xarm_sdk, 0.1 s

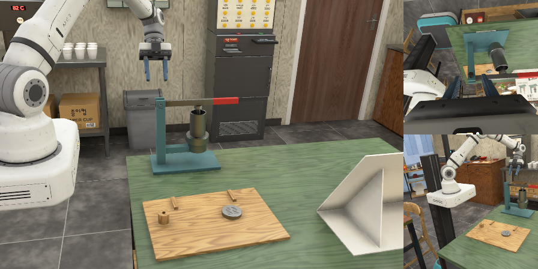R 430 376 1093, -2 -60 -80, 100 0 -3, 50. Base. Camera 279 -923 1465, 22 88 -41, 97 -23 3
arm.set_servo_cartesian([430.3, 376.1, 1092.9, -178.2, 36.8, 90.9])
arm.set_gripper_position(389)
base.move(0.0, 0.0, 0.0)

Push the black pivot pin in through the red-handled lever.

arm.set_servo_cartesian([431.2, 391.7, 1106.3, -178.1, 36.9, 90.9])
base.move(0.2, 0.0, 0.0)
